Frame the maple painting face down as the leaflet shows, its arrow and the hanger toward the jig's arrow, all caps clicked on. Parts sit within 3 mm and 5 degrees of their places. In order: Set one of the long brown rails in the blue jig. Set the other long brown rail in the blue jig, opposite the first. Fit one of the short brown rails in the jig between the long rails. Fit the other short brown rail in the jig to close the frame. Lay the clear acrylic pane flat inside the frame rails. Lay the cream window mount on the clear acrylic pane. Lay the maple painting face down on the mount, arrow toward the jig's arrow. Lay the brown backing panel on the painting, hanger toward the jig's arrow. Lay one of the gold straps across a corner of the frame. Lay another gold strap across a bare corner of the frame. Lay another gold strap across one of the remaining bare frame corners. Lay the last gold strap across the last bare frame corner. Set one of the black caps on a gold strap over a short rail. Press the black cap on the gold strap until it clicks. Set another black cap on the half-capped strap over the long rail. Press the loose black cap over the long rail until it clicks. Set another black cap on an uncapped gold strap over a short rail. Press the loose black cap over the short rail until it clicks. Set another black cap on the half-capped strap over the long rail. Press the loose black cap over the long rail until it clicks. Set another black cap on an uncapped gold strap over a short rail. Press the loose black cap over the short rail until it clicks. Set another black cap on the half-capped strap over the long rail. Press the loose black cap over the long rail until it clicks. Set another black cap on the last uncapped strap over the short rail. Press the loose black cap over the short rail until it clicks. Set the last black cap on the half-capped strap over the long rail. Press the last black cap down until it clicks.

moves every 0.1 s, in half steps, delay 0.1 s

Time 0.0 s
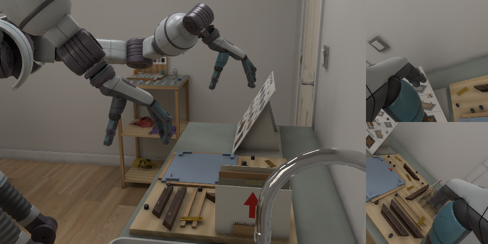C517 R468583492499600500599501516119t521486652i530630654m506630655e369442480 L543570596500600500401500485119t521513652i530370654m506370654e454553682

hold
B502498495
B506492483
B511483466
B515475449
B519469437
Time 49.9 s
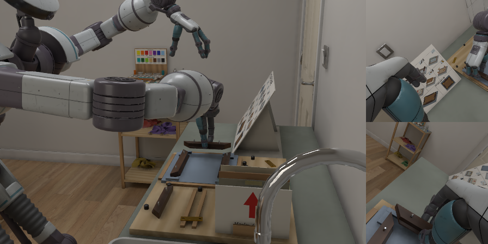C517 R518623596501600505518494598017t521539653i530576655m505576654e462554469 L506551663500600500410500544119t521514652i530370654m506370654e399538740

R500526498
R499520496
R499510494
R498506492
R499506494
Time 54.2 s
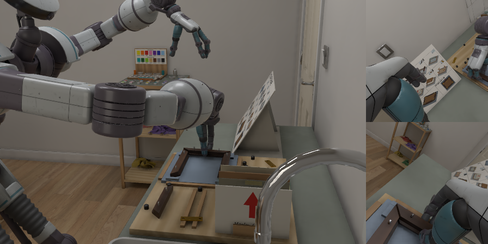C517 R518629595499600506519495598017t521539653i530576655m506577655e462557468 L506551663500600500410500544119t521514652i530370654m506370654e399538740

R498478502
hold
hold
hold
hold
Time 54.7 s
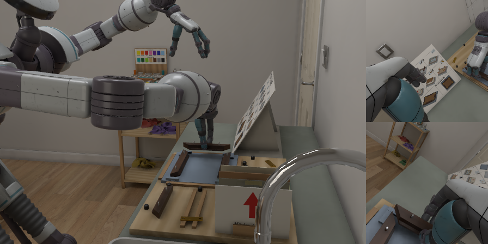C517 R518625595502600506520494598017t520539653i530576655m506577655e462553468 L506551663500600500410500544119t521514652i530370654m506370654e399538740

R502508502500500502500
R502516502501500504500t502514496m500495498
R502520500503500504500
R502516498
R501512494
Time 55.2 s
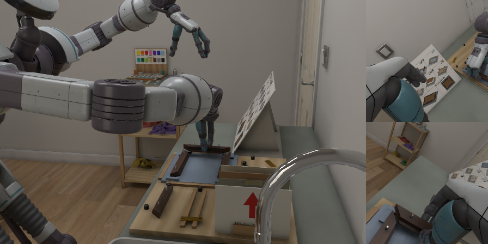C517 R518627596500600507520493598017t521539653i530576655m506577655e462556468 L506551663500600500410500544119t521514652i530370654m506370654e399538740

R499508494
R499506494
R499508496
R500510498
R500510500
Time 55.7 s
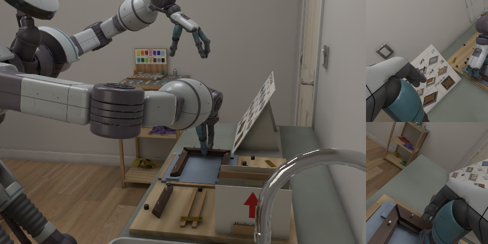C517 R518629594500600507520493598017t521539653i530576655m506577654e461558467 L506551663500600500410500544119t521514652i530370654m506370654e399538740

R500510502
R501508504e503496505
R501506504
hold
hold
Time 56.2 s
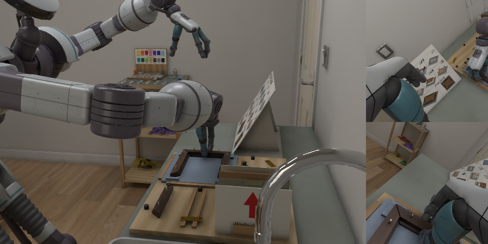C517 R518631595500600507520493598017t521539653i530576655m506577654e461558468 L505551663500600500410500544119t521514652i530370654m506370654e399538740

R500490500
R498476502
R499466504500502498500
R499466504502502498500
R498478502
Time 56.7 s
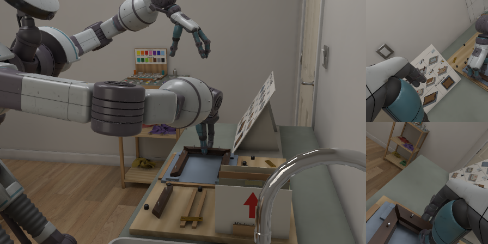C517 R518628595501600507521493598017t521539653i530576655m506577654e461556467 L506551663500600500410500544119t521514652i530370654m506370654e399538740

hold
R500500500
hold
hold
R500506500498498500500
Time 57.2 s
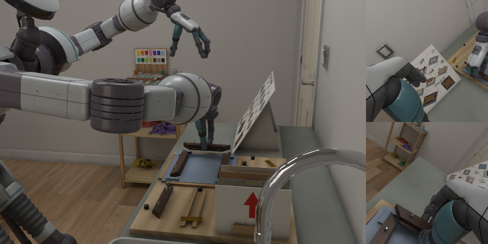C517 R518625595501600508521492597017t521539653i530576655m506577654e461555467 L506551663500600500410500544119t521514652i530370654m506370654e399538740

R502514500496498503500
R502518500
R502516498
R499512494
R498506492e500498498
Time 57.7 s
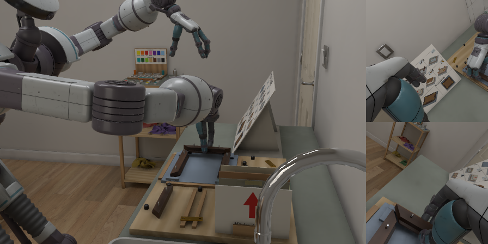C517 R518628595500600506520494598017t521539653i530576655m506577654e462557468 L506551663500600500410500544119t521514652i530370654m506370654e399538740

R499506494e500498498
R499506496e500500498
R500512498e500506500
R500512500
R500512500
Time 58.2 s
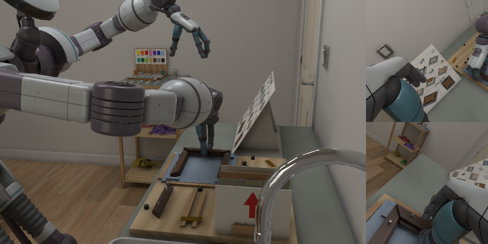C517 R518630594500600506520494598017t521539653i530576655m506577654e461557467 L506551663500600500410500544119t521514652i530370654m506370654e399538740

R500510502
hold
hold
hold
R500500500
hold
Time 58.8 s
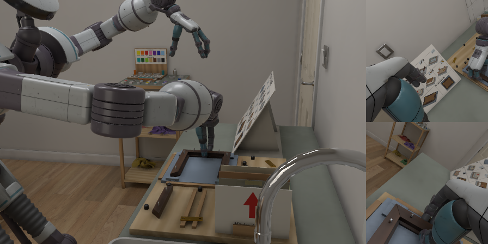C517 R518631594500600506520494598017t521539653i530576655m506577654e462558468 L506551663500600500410500544119t521514652i530370654m506370654e399538740

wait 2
Rt502512497i500491498
Rt501505499i500496499m500498499
Rt500499500i500500499m500501500
Ri500501500
Ri500501500m500501500
Rt500499500i500501500m500501500
Rt500498500i500502500m500502500
Rt500494500i500506500m500505500
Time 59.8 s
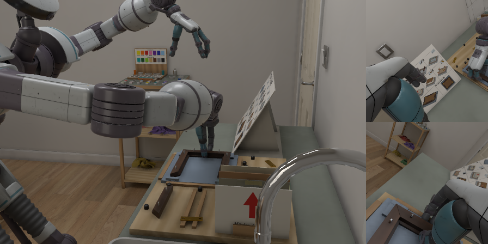C517 R518631594500600506520494598021t521537653i530578655m506579655e461558468 L506551663500600500410500544119t521514652i530370654m506370654e399538740

Rt500494500
Rt501496500
Rt501500500
R500484500
R500462498500498500500t500501500
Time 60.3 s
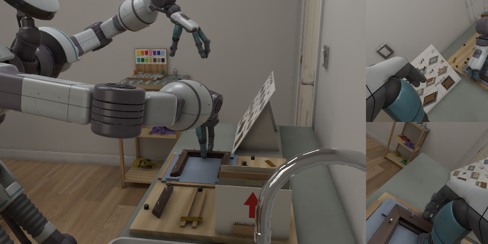C517 R518631594500600506520494598032t521532653i530584655m506583655e461558468 L506551663500600500410500544119t521514652i530370654m506370654e399538740

R492452479500488500500
R480458455500474500500e483500467
R472470432500464500500e476510456
R470478425500460500500e475516456
R467488421500460502500e473522457
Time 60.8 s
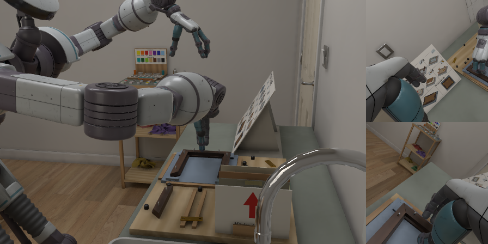C517 R514621585500600506502494600031t521532653i530584655m506583655e458557462 L506551663500600500410500544119t521514652i530370654m506370654e399538740

R468492423500458502500e473518461
R468498423498458502500e477514466
R468502423498458500500e480514472
R468502423498458500500e480512474
R468500423498458502500e480506474
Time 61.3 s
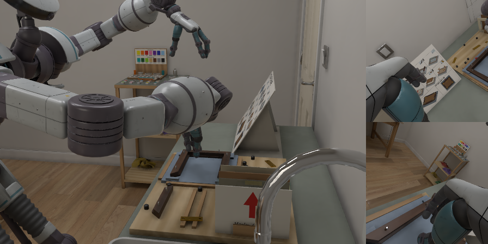C517 R506620565499600506467494594031t521532653i530584655m506583655e452561452 L506551663500600500410500544119t521514652i530370654m506370654e399538740

R469500421498458502500e483500477
R467502421498458502500e481502475
R468502423498458500500e483500479
R466504423498458500500e483498479
R468502423498458500500e483494479
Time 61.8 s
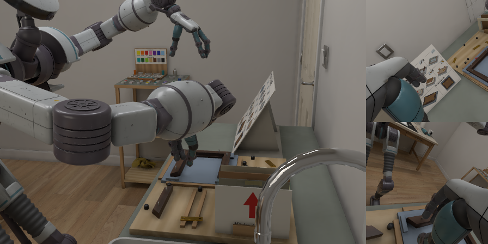C517 R498620546497600505436494576031t521532653i530584655m506583655e446562445 L506551663500600500410500544119t521514652i530370654m506370654e399538740

R467502421498458500500e481494477
R468502423498458500500e481494477
R468502423498458502500e481494477
R468506423498458502500e479494476
R468510423498458500500e477496476
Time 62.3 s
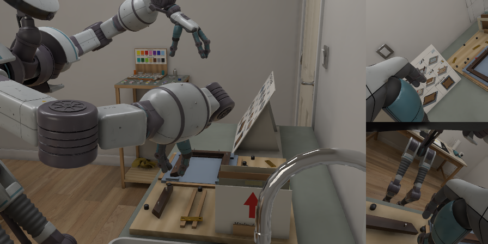C517 R490620526496600504413495549031t521532653i530584655m506583655e441561438 L506551663500600500410500544119t521514652i530370654m506370654e399538740

R468514427498460500500e477498476
R471518430498464500500e479500480
R477524448498472500500e485504485
R487528466498482500500e490506492
R492524483498490502500
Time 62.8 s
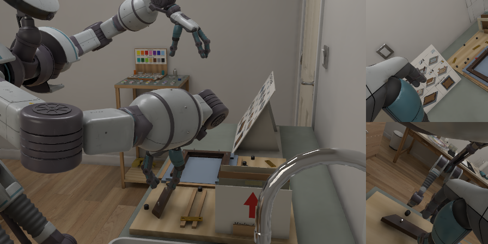C517 R483625509495600502402495520031t521532653i530584655m506583655e434561432 L505551663500600500410500544119t521514652i530370654m506370654e399539740

hold
hold
hold
R500514500498500498500
R500528500
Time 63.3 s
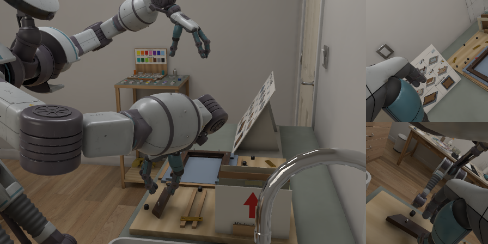C517 R482627509495600501402494518031t521532653i530584655m506583655e434562432 L506551663500600500410500544119t521514652i530370654m506370654e399538740

R500536502498500498500
R502530502498500498500
R500520500
hold
hold
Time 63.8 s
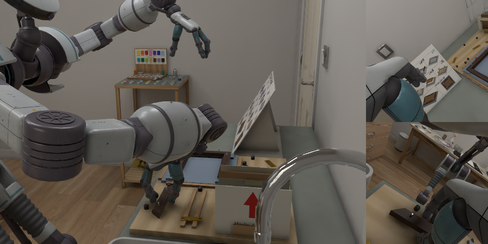C517 R482634509496600500402496518031t521532653i530584655m506583655e435565433 L506551663500600500410500544119t521514652i530370654m506370654e399538740

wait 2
Rt500503500i500496500m500496500
Rt500505500i500494500m500495500
Ri500494500m500495500
Rt500504500i500494500m500495500
Rt500504500i500494500m500495500
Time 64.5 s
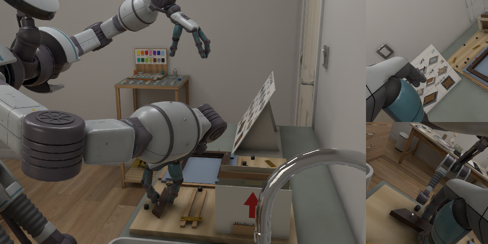C517 R482633509496600500402496518022t522536653i530579655m506579655e435565433 L506551663500600500410500544119t521514652i530370654m506370654e399538740

Rt500499500i500499500m500498500
Rt500506499i500496499m500499499
Rt501512496i499493497m500497498
Rt501517495i499490496m500496498
Rm500495498
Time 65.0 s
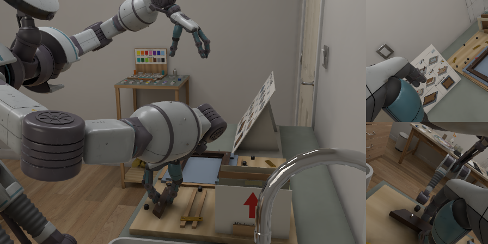C517 R482633509496600500402496518018t522537653i530576655m506577655e435565433 L506551663500600500410500544119t521514652i530370654m506370654e399538740

R500490502500502500500i500489497m500494498
R503470504500504500500
R508462509500512500500e502480498
R514472518500524500500e502484500
R517488525500532500500
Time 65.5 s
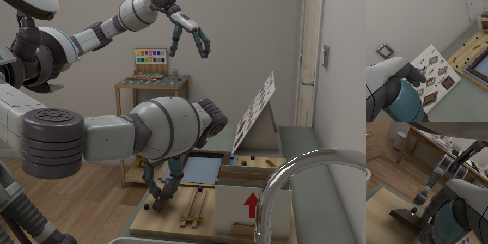C517 R483629509496600500403496522017t522538653i530576655m505576655e435563432 L506551663500600500410500544119t521514652i530370654m506370654e399539740

R523492530500538500500
R523496530502540500500
R523494530502540500500
R522494528502538500500e497500496
R523494530502540500500e497498496
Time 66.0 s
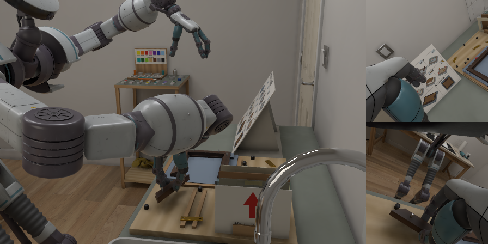C517 R488627517496600501414496552017t522538653i530576655m505576655e435564433 L506551663500600500410500544119t521514652i530370654m506370654e399538740

R523496530502540500500e495500495
R523494530502540500500e492502493
R520496528502540500500e492502493
R520496528502540500500e490502492
R522496528502540500500e490502492
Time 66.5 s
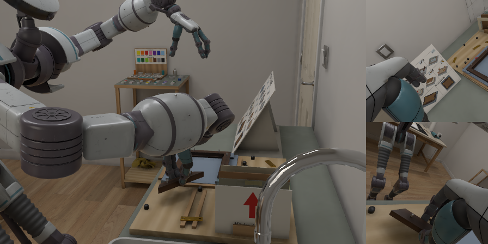C517 R494625524496600503437496578017t522538653i530576655m505576655e434563432 L506551663500600500410500544119t521514652i530370654m506370654e399539740

R523496530502540500500e492500493
R523496530502540500500
R521494530502538498500
R520496528502538498500
R520496528502540500500
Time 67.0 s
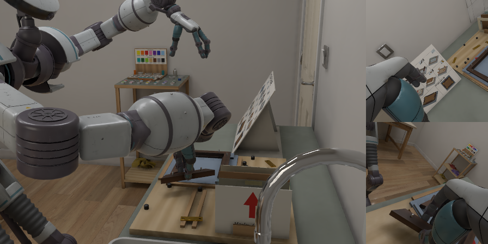C517 R500624533498600504470495595017t522538653i530576655m505576655e433563430 L506551663500600500410500544119t521514652i530370654m506370654e399538740

R522496528502540500500e494488493
R521496530502540498500
R520494528500538498500
R518494527500536498500
R517500523502530498500
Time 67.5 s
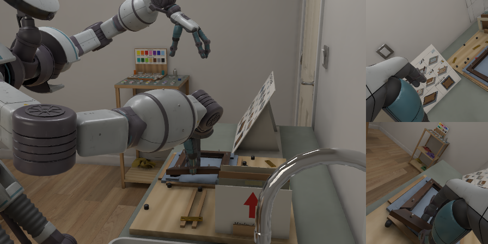C517 R505623539499600505501495600017t522538653i530576655m505576655e432561430 L506551663500600500410500544119t521514652i530370654m506370654e399539740

R512508516502520498500
R506508509502512500500
hold
hold
hold
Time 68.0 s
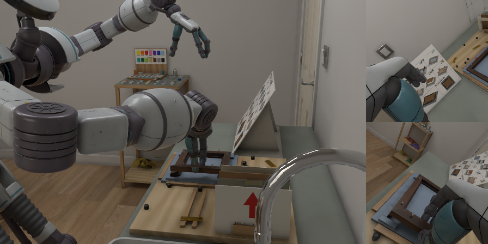C517 R508624543500600506518494598017t522538653i530576655m505576655e433560430 L506551663500600500410500544119t521514652i530370654m506370654e399539740

R498510502
R499520504502498500500e503506504
R499524504
R500518502
R501512504
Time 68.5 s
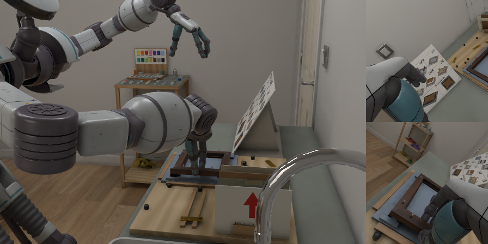C517 R508627544501600507517493598017t522538653i530576655m505576655e433561430 L506551663500600500410500544119t521514652i530370654m506370654e399538740

R501506506
R501504506
R501508504
R500510502
R500512500
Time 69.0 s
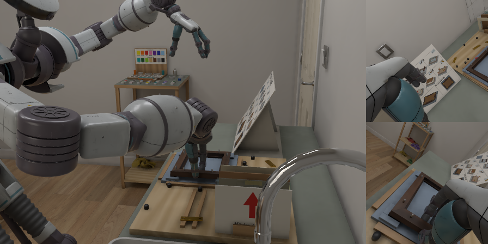C517 R508629545501600507517493598017t522538653i530575655m505576655e433562431 L506551663500600500410500544119t521514652i530370654m506370654e399538740

R500510498
R499508496
R499504496
R500504498
hold
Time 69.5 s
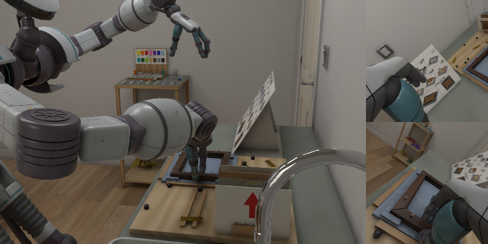C517 R508631545501600507517493598017t522538653i530575655m505576655e433564431 L506551663500600500410500544119t521514652i530370654m506370654e399538740

hold
Rt500507498i500494498m500497498
Rt499500500i500499500m500499500
Rt500499500i500501500m500501500
Ri500501500
Rt500499500i500501500m500502500
Ri500501500m500502500
Rt500495500i500505500m500505500
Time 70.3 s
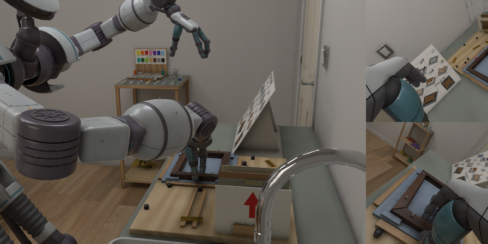C517 R508632544501600507517493598021t521536653i530578655m505578655e433564431 L506551663500600500410500544119t521514652i530370654m506370654e399538740

Rt500495500i500508499m500506500
Ri500506499
Rt500499500i500502500
R500488500t500501500
R500468500
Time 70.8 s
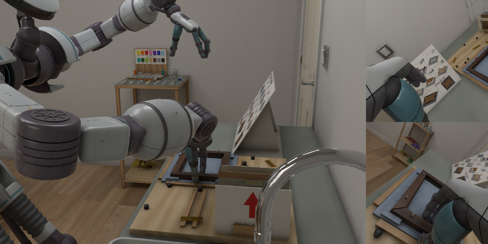C517 R508632544501600507517493598033t521531653i530585655m505584655e433564431 L506551663500600500410500544119t521514652i530370654m506370654e399538740

R505444493e499470494
R510426480e494458489
R515412464498500500500
R521406455
R525410446
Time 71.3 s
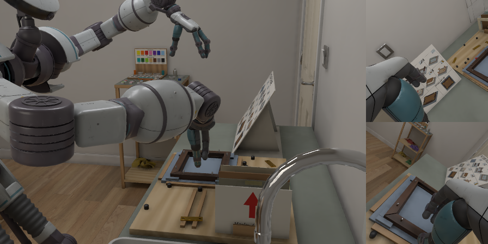C517 R510615540501600506517494598031t521532653i530584655m505584655e432556429 L506551663500600500410500544119t521514652i530370654m506370654e399538740

R531420434498502500500e487464488
R537436421e485468487
R541454412e485478487
R543478405496500501500
R547490400496502501500
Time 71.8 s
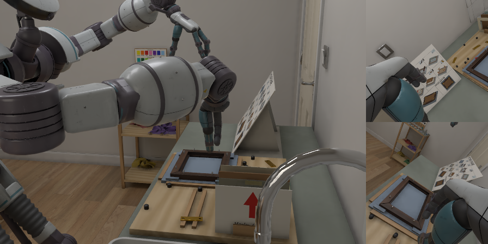C517 R519598521501600505518495598031t521532653i530584655m505584655e428549425 L505551663500600500410500544119t521514652i530370654m506370654e399539740

R547498400496502501500
R547502400496502501500e500498500
R547500400e505494503
R549500400496502501500e508494507
R545502405496502501500e512498510
